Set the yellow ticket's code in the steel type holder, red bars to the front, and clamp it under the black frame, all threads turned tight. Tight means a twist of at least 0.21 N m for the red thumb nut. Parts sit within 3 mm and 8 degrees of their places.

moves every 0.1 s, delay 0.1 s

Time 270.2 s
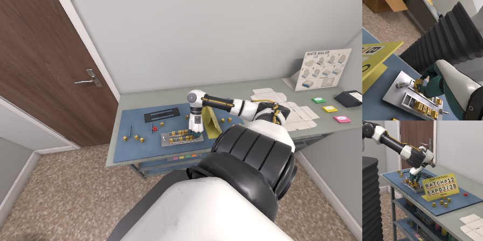C553 R519647340483598497516499401003t515535624i515561625m507545563r490542556l478542551e580580319 E454553

hold
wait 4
R499500501499502500500
R498502502498503499500
R497505502497502499500
R497507500
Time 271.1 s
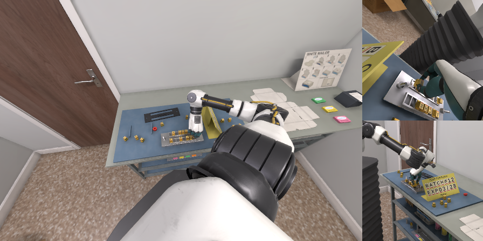C553 R519648341483599496514498401003t515535624i515561625m507545563r490542556l478542551e579583318 E454553

R499507499
R499506499
R499505500
R499503500
R499501499500501500500
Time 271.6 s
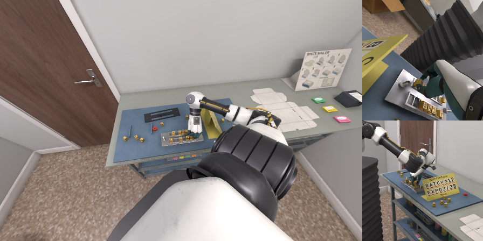C553 R519652341484599494513496401003t515535624i515561625m507545563r490542556l478542551e576589316 E454553

hold
hold
hold
R499500500
R499502500t502509498i502490497r500501500
Rt500503499i500496499
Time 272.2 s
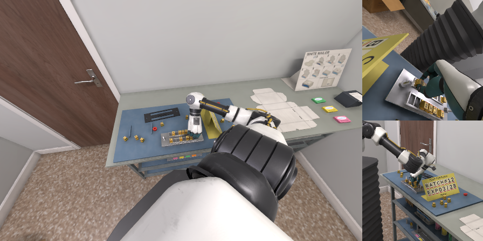C553 R519653341484599494512496401003t515535624i515561625m507545563r490542556l478542551e576590316 E454553

R500501499t500499500i500501500r500499500
Rt500497500i500503500r500499500
R499498499t500495500i500505500
R499494500t500493500i499507500m500498503r500500503l500499503
R499490500i499504500m500497505r500499504
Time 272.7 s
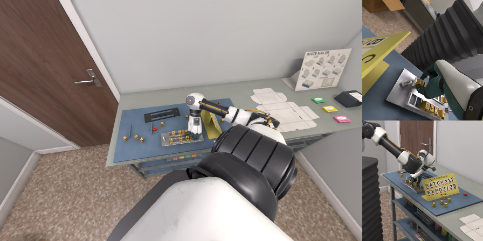C553 R519654341484599494512496401007t515532624i516563626m507545563r490542556l478542551e576591315 E454553

R497485502500502500500m500499509r500499507l501498506
R494482505500506500500l500499503
R489485513500514501500r500500504
R483492520500522501500m499500502r500500502l500500502
R478497526501530502500m499500502r500500502
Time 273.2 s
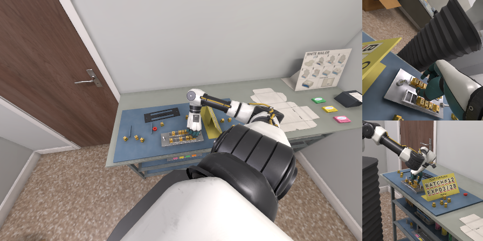C553 R517648344483598496504496400015t514526624i515568626m507543572r490540563l478540556e577584319 E454553

R474499530501537502500r500500502
R475499532502541502500l501500502
R476499530502543502500m500501501
R479498527503543502500
R481499524502543502500i500499500
